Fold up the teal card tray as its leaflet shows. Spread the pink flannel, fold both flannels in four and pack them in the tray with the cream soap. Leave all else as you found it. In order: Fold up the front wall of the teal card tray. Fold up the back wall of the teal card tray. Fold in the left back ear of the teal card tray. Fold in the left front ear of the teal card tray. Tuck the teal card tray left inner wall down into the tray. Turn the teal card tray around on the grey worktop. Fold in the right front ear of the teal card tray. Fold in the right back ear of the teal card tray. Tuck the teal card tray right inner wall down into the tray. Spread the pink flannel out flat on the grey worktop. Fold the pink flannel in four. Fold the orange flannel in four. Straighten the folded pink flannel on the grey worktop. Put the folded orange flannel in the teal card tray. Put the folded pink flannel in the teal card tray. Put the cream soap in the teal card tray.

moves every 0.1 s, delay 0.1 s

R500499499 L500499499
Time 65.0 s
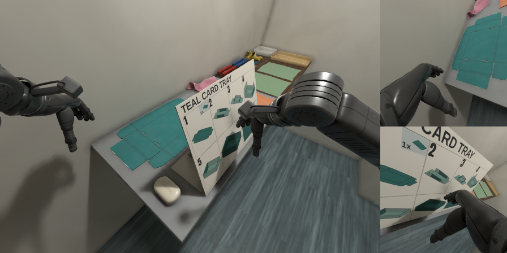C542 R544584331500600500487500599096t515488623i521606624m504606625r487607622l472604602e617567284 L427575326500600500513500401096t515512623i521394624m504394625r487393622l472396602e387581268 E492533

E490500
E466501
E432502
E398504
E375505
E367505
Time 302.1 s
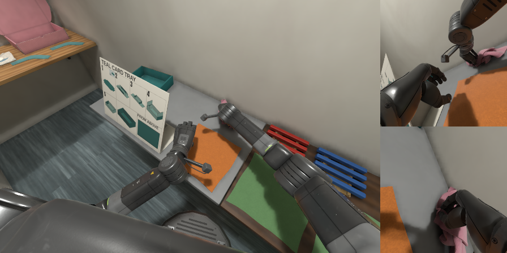C553 R544658384523597513496488599001t517545620i521561625m504561624r487557622l472559610e572601286 L501639344513581557482559421036t515479624i521428625m504427625r488427621l473425609e422630258 E514552

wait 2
R501500499t502520490i499483494m501492497l500499500
R501499499t502521489
R501496499i499482493m501491497r500499500
R501493499t503522489r500498500
R501490499500500501500i500481493l500499500
R501487499500500502500m500491496e509495501
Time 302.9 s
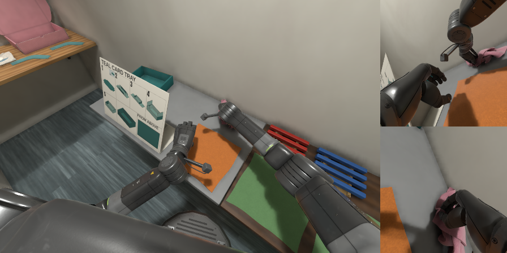C553 R544656384523597512496488599000t516546621i520561625m504560625r487556622l472558610e572601285 L501639343513581557482558421036t515479624i521428625m504427625r488427621l473425609e423630258 E514552

R502484497500500503500t503523488m500490496l500499500
R502482494500499504500i498480492r500499500l500499500
R503481491500498505500l500499500
R504481489500498505500t501523487i497479492r500498500l500499500
R505482486500498504500m501492496
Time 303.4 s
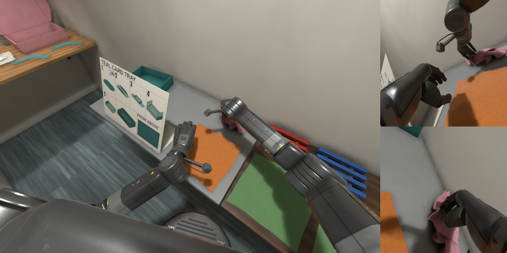C553 R544649382516598513496488599000t518546621i522561626m504558624r487554622l472556610e579600284 L501639343513581557482558421036t515479624i521428625m504427625r488427621l473425609e422630258 E514552

R505484483500498504500
R506485479500498504500t502524487l500499500
R507485477500498504500m501492497
R508485474500498503500
R508486473500497504500
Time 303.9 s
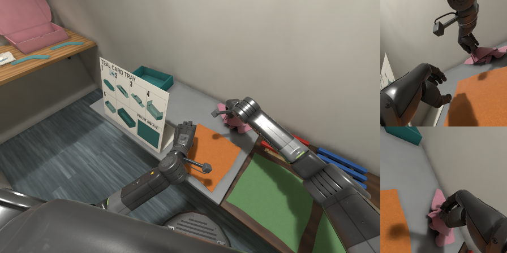C553 R547641372509599514493487599000t517546621i520561626m504557624r487553622l472555610e589601278 L501639343513581557482559421036t515479624i521428625m504427625r488427621l473425609e422630258 E514552

R508487473500497504500
R509488474500497504500i500478491m501491496
R509487475500498503500
R509487476499498502500e522495484
R509487476499498502500
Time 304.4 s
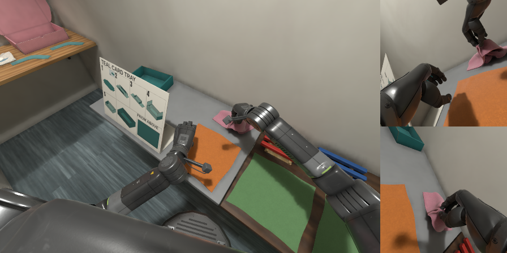C553 R550636361504599515490485598000t517546621i521561626m504557625r487553622l472555610e600602269 L501639343513581557482559421036t515479624i521428625m504427625r488427621l473425609e422630258 E514552

R510488477499497502500
R511489476499497503500
R511489477
R509491481499499502500
R506493486500499501500
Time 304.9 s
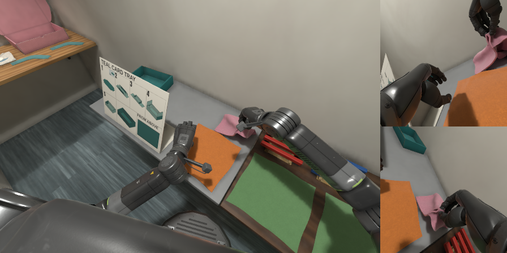C553 R556630349499599514487486598000t518546621i521561626m504557625r487553622l472555610e610599260 L501638344513581557482559421036t515479624i521428625m504427625r488427621l473425609e422630258 E514552

R503496493500499501500
hold
hold
R500500500
hold
hold
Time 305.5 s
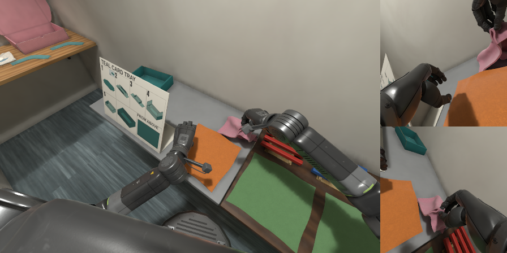C553 R557628346498599514486486598000t518546621i521561626m504557625r487553622l472555610e613598257 L501638343513581557482559421036t515479624i521428625m504427625r488427621l473425609e422630258 E514552

hold
R500494501
R501489502
R502482503501500500500
R503478503
R503474504502500500500
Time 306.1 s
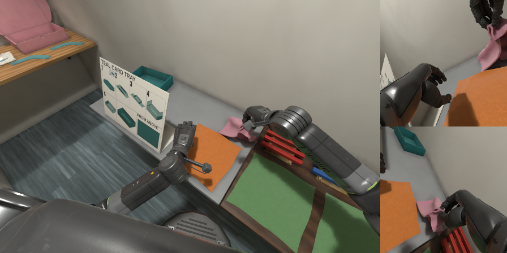C553 R557624347498599515486485598000t518546621i521561626m504557625r487553622l472555610e613597258 L501638343513581557482559421036t515479624i521428625m504427625r488427621l473425609e422630258 E514552

R503474504
R502475504
R503475504501500500500
R502475504502500500500
R502475504502500500500
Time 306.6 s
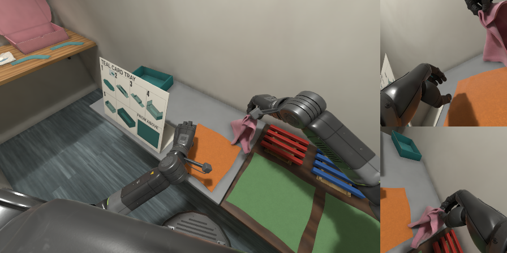C553 R559612349498599517486483598000t518546621i521561626m504557625r487553622l472555610e614593261 L501638343513581557482559421036t515479624i521428625m504427625r488427621l473425609e422630258 E514552

R500476504502500501500e503488507
R499475505502500501500e501489508
R498476506503500500500e500490509
R497475507503499500500
R496476508
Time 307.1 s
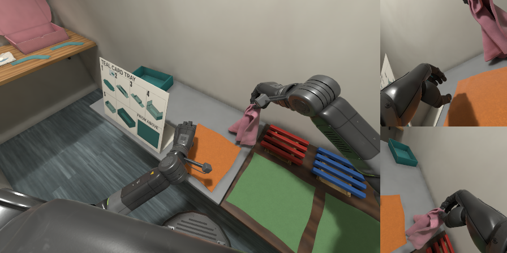C553 R559600352497598521486479597000t518546621i521561626m504557625r487553622l472555610e615588265 L501639344513581557482559421036t515479624i521428625m504427625r488427621l473425609e422630258 E514552

R496475508502500501500
R495481506502500500500
R496486504502500500500
R498492502
hold
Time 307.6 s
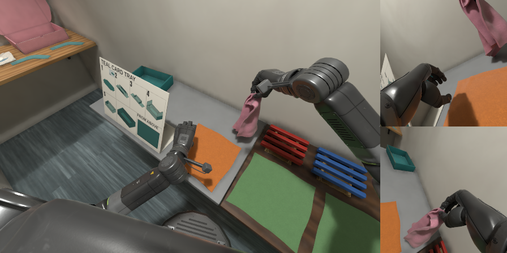C553 R557591355497597524486476596000t518546621i521561626m504557625r487553622l472555610e613584270 L501638343513581557482559421036t515479624i521428625m504427625r488427621l473425609e422630258 E514552

R500498500l500499500
hold
hold
hold
hold
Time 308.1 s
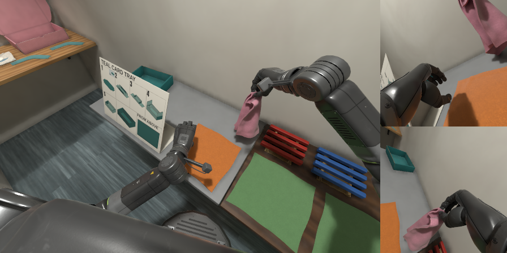C553 R557591355497597524486476596000t518546621i521561626m504557625r487553622l473554610e613584270 L501638343513581557482559421036t515479624i521428625m504427625r488427621l473425609e422630258 E514552

hold
hold
hold
hold
hold
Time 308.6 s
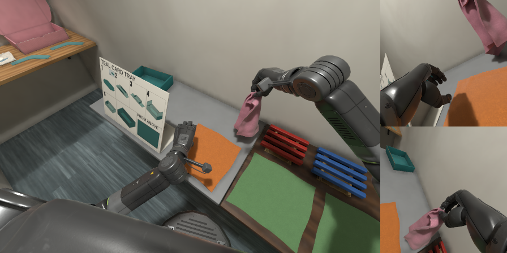C553 R557591355497597524486476596000t518546621i521561626m504557625r487553622l473554610e613584270 L501638343513581557482559421036t515479624i521428625m504427625r488427621l473425609e422630258 E514552

hold
hold
hold
hold
hold
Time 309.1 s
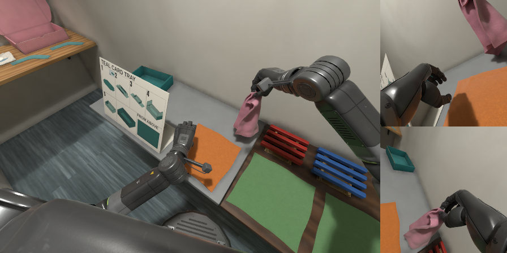C553 R557591355497597524486476596000t518546621i521561626m504557625r487553622l473554610e613584270 L501638343513581557482559421036t515479624i521428625m504427625r488427621l473425609e422630258 E514552

hold
hold
hold
hold
hold
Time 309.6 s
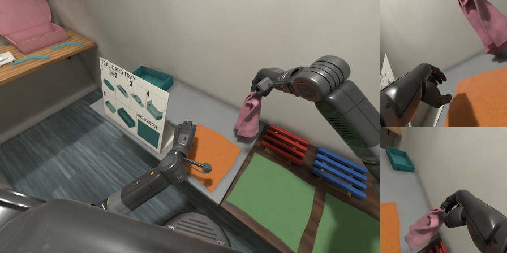C553 R557591355497597524486476596000t518546621i521561626m504557625r487553622l473554610e613584270 L501638343513581557482559421036t515479624i521428625m504427625r488427621l473425609e422630258 E514552

hold
hold
hold
hold
hold
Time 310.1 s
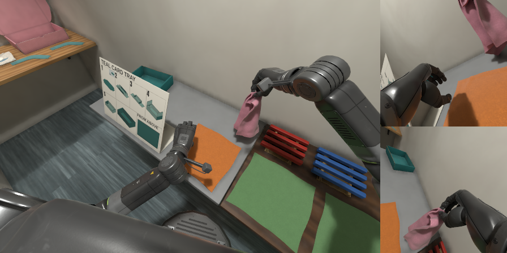C553 R557591355497597524486476596000t518546621i521561626m504557625r487553622l473554610e613584270 L501638343513581557482559421036t515479624i521428625m504427625r488427621l473425609e422630258 E514552

L500499501499500497500
L502498503496501493500m500501500r500501500l500501500
L503496505493501489500
L505495506492501487500t500499500m500499500
L506496506491501485500i500501500m500501500
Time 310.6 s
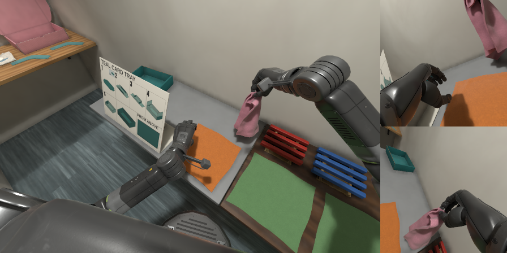C553 R557591355497597524486476596000t518546621i521561626m504557625r487553622l473554610e613584270 L502638345521583552487555418036t515479625i521428625m504428625r488428621l473425609e422629259 E514552

L507497505490501484500i500501500m500499500r500501500l500501500
L507496505490501484500m500501500
L508497504490501485500t500499500m500499500e499497508
L509497504491501485500i500501500m500501500e499497508
L509499504490501485500m500502500l500501500
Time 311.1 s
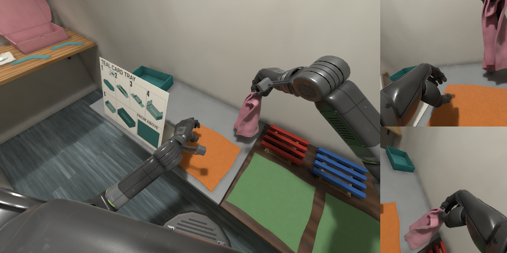C553 R557591355497597524486476596000t518546621i521561626m504557625r487553622l473554610e613584270 L507637347544582538499542409035t515478625i521429625m504428625r488429621l473426609e422629262 E514552

L509499504490501484500t500495499i500502500m500501500
L510498504490501484500t500499500i500501500m500501500r500501500
L511499503491501484500m500501500
L511499503491501485500l499501500
L511501503492502485500
